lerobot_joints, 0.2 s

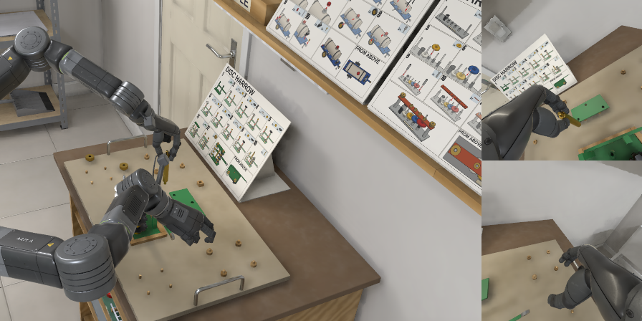R joints 123 53 -115 115 -121 72 -59, 562 -244 159, 30 30 -91, 71 -71 0, 69, tips 15 5 124, 24 89 126, 6 89 125, -10 40 66, -21 39 60. L joints 128 17 -116 86 85 -62 76, 603 35 199, 1 -5 -100, -100 -6 -1, 7, tips 15 -35 124, 24 -57 126, 6 -57 125, -10 -43 56, -22 -42 51. Torso joints 213. Base. Camera 64 -1255 1157, 43 70 -56, 88 -46 9
{"right_j1.pos": 123.3, "right_j2.pos": 53.5, "right_j3.pos": -114.7, "right_j4.pos": 114.5, "right_j5.pos": -121.4, "right_j6.pos": 71.5, "right_j7.pos": -58.7, "right_grip.pos": 72, "right_thumb_x.pos": 14.8, "right_thumb_y.pos": 5.0, "right_thumb_z.pos": 124.5, "right_index_x.pos": 23.7, "right_index_y.pos": 88.8, "right_index_z.pos": 125.6, "right_middle_x.pos": 6.0, "right_middle_y.pos": 88.7, "right_middle_z.pos": 125.2, "right_ring_x.pos": -9.9, "right_ring_y.pos": 40.2, "right_ring_z.pos": 65.9, "right_little_x.pos": -21.4, "right_little_y.pos": 38.9, "right_little_z.pos": 59.8, "left_j1.pos": 127.9, "left_j2.pos": 16.9, "left_j3.pos": -115.8, "left_j4.pos": 85.6, "left_j5.pos": 85.2, "left_j6.pos": -61.7, "left_j7.pos": 76.0, "left_grip.pos": 7, "left_thumb_x.pos": 15.0, "left_thumb_y.pos": -35.2, "left_thumb_z.pos": 124.5, "left_index_x.pos": 23.8, "left_index_y.pos": -56.7, "left_index_z.pos": 126.4, "left_middle_x.pos": 5.9, "left_middle_y.pos": -57.2, "left_middle_z.pos": 125.2, "left_ring_x.pos": -10.5, "left_ring_y.pos": -42.9, "left_ring_z.pos": 55.8, "left_little_x.pos": -21.9, "left_little_y.pos": -41.9, "left_little_z.pos": 50.9, "t1.pos": 213.3, "forward.pos": 0.0, "left.pos": 0.0, "turn_left.pos": 0.0}

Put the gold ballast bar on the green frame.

{"right_j1.pos": 123.2, "right_j2.pos": 53.5, "right_j3.pos": -114.8, "right_j4.pos": 114.5, "right_j5.pos": -121.5, "right_j6.pos": 71.5, "right_j7.pos": -58.6, "right_grip.pos": 72, "right_thumb_x.pos": 14.9, "right_thumb_y.pos": 4.7, "right_thumb_z.pos": 124.5, "right_index_x.pos": 23.6, "right_index_y.pos": 88.7, "right_index_z.pos": 125.6, "right_middle_x.pos": 6.0, "right_middle_y.pos": 88.4, "right_middle_z.pos": 125.5, "right_ring_x.pos": -9.9, "right_ring_y.pos": 40.2, "right_ring_z.pos": 66.0, "right_little_x.pos": -21.2, "right_little_y.pos": 38.9, "right_little_z.pos": 59.8, "left_j1.pos": 131.2, "left_j2.pos": 17.4, "left_j3.pos": -114.5, "left_j4.pos": 94.3, "left_j5.pos": 85.0, "left_j6.pos": -63.6, "left_j7.pos": 81.6, "left_grip.pos": 0, "left_thumb_x.pos": 17.9, "left_thumb_y.pos": -52.7, "left_thumb_z.pos": 118.7, "left_index_x.pos": 21.3, "left_index_y.pos": -45.4, "left_index_z.pos": 122.3, "left_middle_x.pos": 5.7, "left_middle_y.pos": -49.8, "left_middle_z.pos": 121.5, "left_ring_x.pos": -10.6, "left_ring_y.pos": -42.6, "left_ring_z.pos": 55.9, "left_little_x.pos": -21.3, "left_little_y.pos": -41.3, "left_little_z.pos": 51.0, "t1.pos": 213.6, "forward.pos": -0.1, "left.pos": 0.0, "turn_left.pos": 0.0}
